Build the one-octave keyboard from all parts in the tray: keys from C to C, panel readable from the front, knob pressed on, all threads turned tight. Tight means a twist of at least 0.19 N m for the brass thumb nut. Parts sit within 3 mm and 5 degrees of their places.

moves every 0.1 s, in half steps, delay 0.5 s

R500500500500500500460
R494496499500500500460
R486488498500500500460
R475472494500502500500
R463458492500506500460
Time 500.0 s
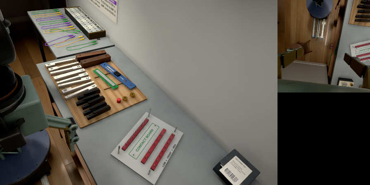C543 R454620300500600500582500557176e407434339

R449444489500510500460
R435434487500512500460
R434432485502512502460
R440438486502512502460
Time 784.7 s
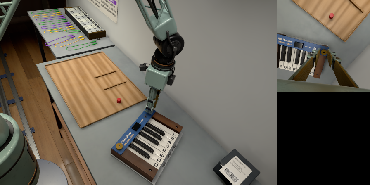C543 R541659395500600500537500593033e468484371

R500500500498418500500
R500500500498418500500
R500500500500418500500
R500500500500418500500
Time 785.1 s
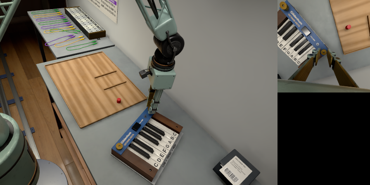C543 R541659395500600500476500597033e469484370

R500500500500418500500
R500500500500418500500
R500500500500418500500
R500500500500418500500
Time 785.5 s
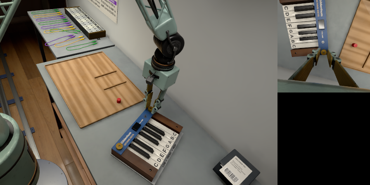C543 R541659395500600500425500566033e469485371

R500500500500418500500
R500500500500418500500
R500500500500420500500
R500500500500420500500
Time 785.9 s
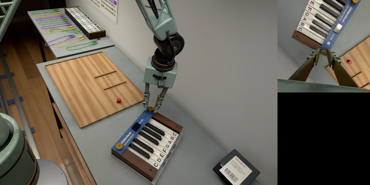C543 R541659395500600500401500511033e469485371

R500500500500418500500
R500500500500418500500
R500500500500418500500
R500500500500418500500
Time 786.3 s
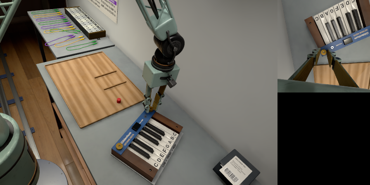C543 R541659395500600500412500452033e469485371

R500500500500418500487
R500500500500460500500
R500500500500526500500
R500500500500570500500
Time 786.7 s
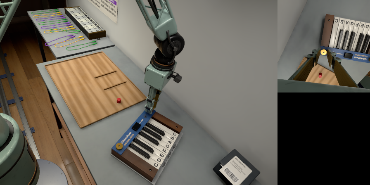C543 R541659395500600500455500411033e469485371

R500500500500582500500
R500500500500582500500
R500500500500582500500
R500500500500582500490
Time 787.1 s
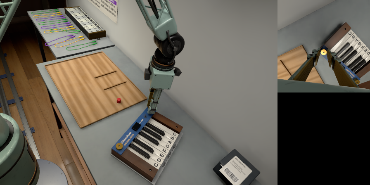C543 R541659395500600500504500400032e469485371

R500500498500582500500
R500500498500582500500
R500500498500582500500
R500500500500582500500
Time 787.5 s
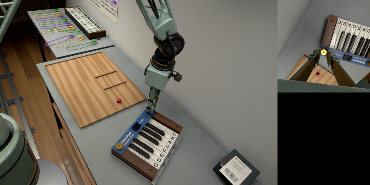C543 R541659395500600500450500413025e469485371

R500500500500582500500
R500500498500582500500
R500500498500582500500
R498500498500582500500
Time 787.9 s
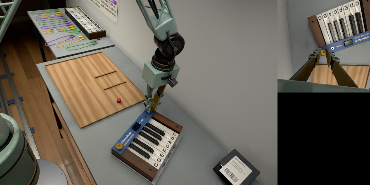C543 R541659395500600500410500457025e469485371

R498500500500582500500
R498500500500580500500
R498500498500582500500
R498500498500582500500
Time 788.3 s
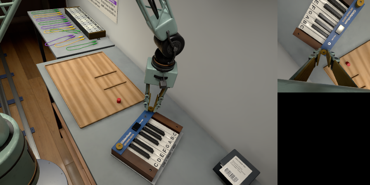C543 R541660395500600500402500517025e469485371

R498498500500582500500
R498498500500582500500
R498498500500582500500
R498498500500582500500
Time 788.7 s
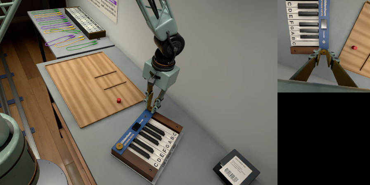C543 R541660395500600500429500570025e469485371

R498498500500582500500
R498498500500582500500
R498498500500582500500
R498498500500582502500
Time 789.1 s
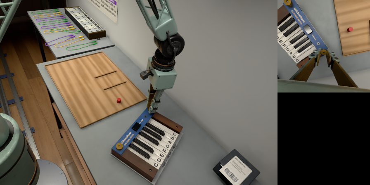C543 R541660395500600500482500598025e469485370

R498498500500582502500
R498498500500582500500
R498498500500582500500
R500498500500582502500
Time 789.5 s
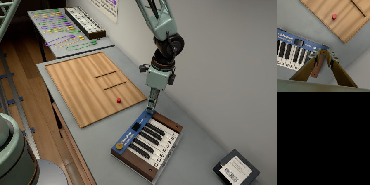C543 R541660395500600500542500591025e469485370

R500498500500582502500
R500498500500582500500
R500498500500582500500
R500498500500582500500
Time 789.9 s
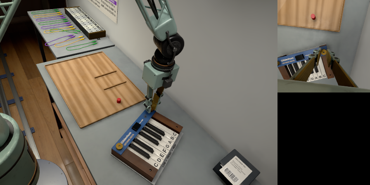C543 R541660395501600500587499550025e469485371

R500498500500582500500
R500498500500582500500
R500498500500582500500
R500498500500572500500
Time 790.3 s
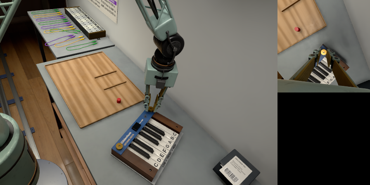C543 R541660395500600500600500491025e469485371

R500498500500542500500
hold
hold
R500498500502464500510
